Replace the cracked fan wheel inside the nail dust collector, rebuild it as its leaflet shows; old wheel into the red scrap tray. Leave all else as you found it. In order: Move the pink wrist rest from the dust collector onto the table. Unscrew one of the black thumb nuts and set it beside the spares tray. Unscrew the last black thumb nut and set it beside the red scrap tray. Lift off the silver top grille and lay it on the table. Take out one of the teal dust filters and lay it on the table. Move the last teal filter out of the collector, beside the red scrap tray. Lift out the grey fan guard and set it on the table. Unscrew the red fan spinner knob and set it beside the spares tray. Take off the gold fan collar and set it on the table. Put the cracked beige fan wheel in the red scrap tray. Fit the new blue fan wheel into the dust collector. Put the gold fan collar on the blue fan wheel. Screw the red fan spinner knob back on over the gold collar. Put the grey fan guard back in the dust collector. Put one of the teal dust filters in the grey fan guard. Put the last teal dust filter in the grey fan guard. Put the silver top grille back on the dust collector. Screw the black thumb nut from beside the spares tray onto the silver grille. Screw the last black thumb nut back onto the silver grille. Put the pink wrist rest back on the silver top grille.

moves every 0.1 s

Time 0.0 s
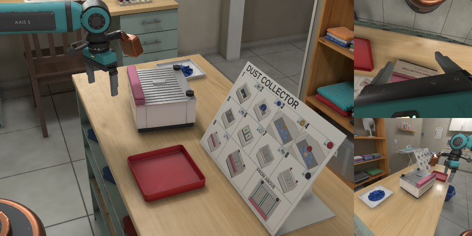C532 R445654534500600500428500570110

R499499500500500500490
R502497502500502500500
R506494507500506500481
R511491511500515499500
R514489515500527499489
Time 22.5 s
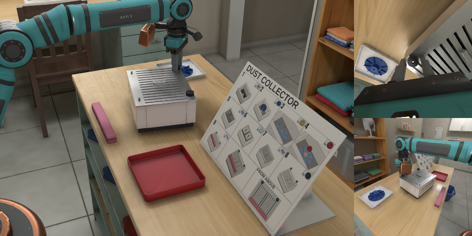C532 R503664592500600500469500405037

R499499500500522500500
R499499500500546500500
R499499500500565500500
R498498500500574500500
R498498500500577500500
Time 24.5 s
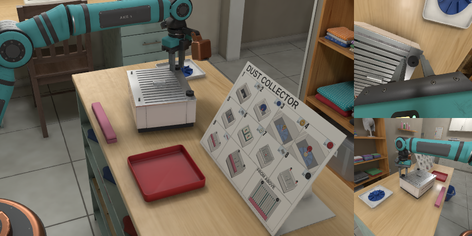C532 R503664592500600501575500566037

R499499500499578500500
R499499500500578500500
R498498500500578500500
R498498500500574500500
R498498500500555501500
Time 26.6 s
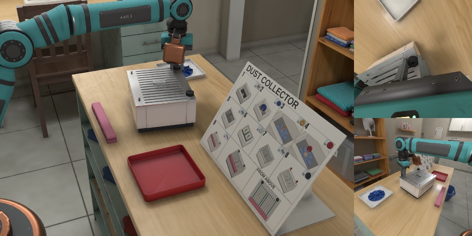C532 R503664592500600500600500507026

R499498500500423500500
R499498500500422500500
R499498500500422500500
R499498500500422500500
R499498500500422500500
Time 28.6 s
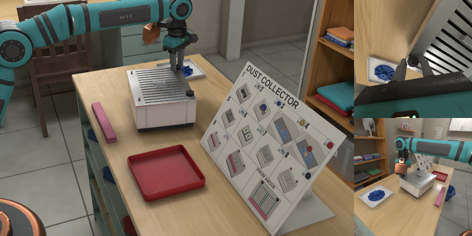C532 R503664592500600501452501412036

hold
R499499500499486500500
R499499500499499500500
R499499500500522500500
R498499500500546500500
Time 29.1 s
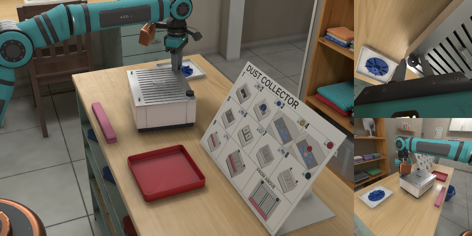C532 R503664592500600500460500408036

R498499500500565500500
R498499500500574500500
R499499500500577500500
R499498500500578500500
R499498500500578500500
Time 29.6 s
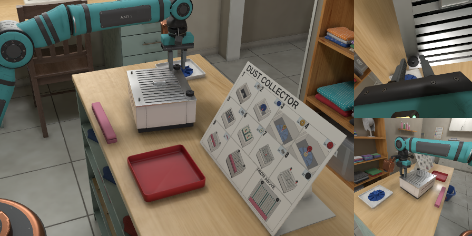C532 R503664592499600500402499482036

R499498500500578499500
R498499500500578499500
R498499500500578499500
R498499500500578499500
R499498500500578500500
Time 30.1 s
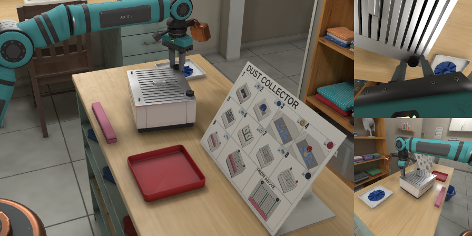C532 R503664592500600500435500576036

R499498500500578500500
R499498500500578500500
R498498500500578500500
R498498500499578500500
R498498500499578500500
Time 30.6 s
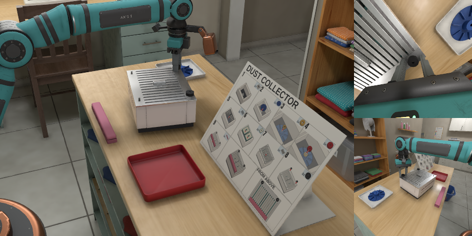C532 R503664592499600501532500595036

R499499500499578500500
R499499500499578500500
R499499500500578500500
R498498500500578500500
R498498500500578500500
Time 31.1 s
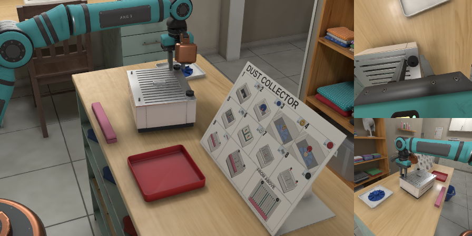C532 R503664592500600501598500520036

R498498500499578500500
R499499500499574500500
R499499500500555500500
hold
hold
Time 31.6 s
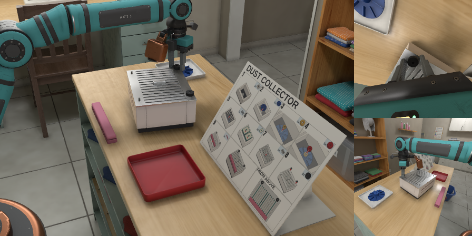C532 R503664592500600500584500445036

hold
hold
hold
R499498500500500500464
hold
hold
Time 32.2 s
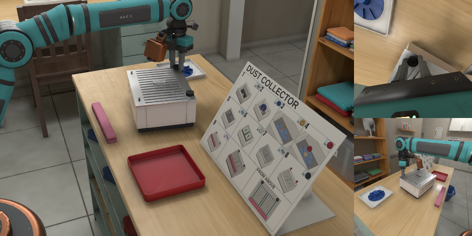C532 R503664592500600500583500444027

hold
R499498500500496500500
R499498500500477500500
R499497500500454500500
R499497500500435500500
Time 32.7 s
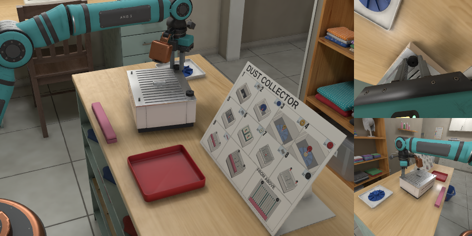C532 R503664592500600500595500468027

R498497500500426500500
R498497500500423500500
R498497500500422500500
R498497500500422500500
R498497500500422500500
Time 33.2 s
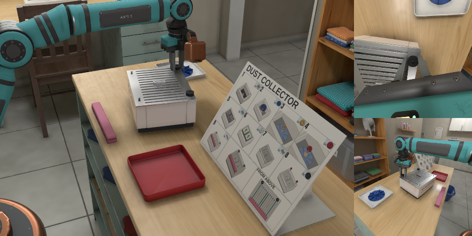C532 R503664592500600500577500564027

R498497500500422500500
R498497500500422500500
R498497500500422500500
R498497500500422500500
R498496500500422500500
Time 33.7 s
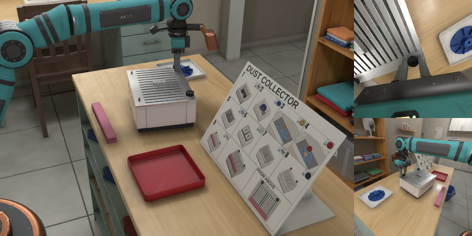C532 R503664592500600500484500599027

R498496500500422500500
R498496500500422500500
R498496500500421500500
R498496500500421500500
R498496500501421500500
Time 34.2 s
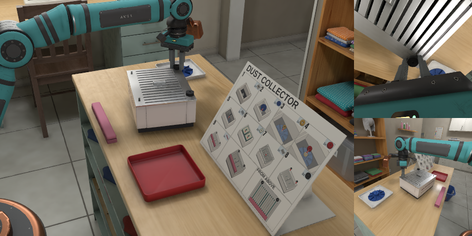C532 R503664592500600500406500535027

R499496500501422500500
R499496500500422500500
R499496500500422500500
R498496500500422500500
R498496500500422500500
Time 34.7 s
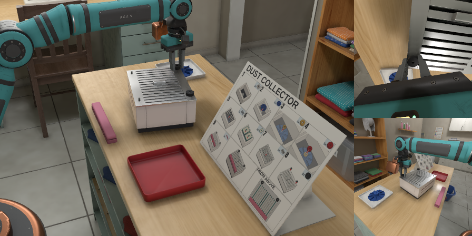C532 R503664592500600500422500437027

R498496500500422500500
R499495500500422500500
R499495500500425500500
R499496500500445500500
R499500500499467500500
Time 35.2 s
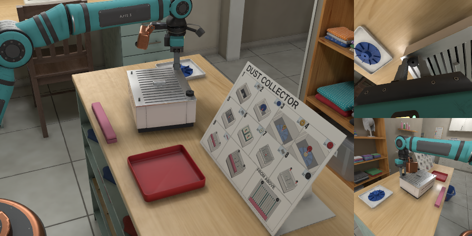C532 R503662592500600501505501400027

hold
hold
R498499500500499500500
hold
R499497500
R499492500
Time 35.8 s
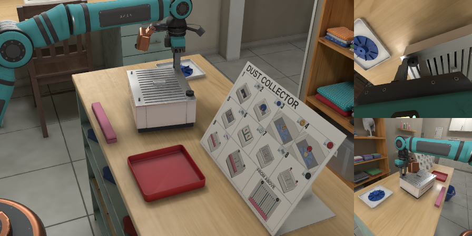C532 R503663592500600500512500401027

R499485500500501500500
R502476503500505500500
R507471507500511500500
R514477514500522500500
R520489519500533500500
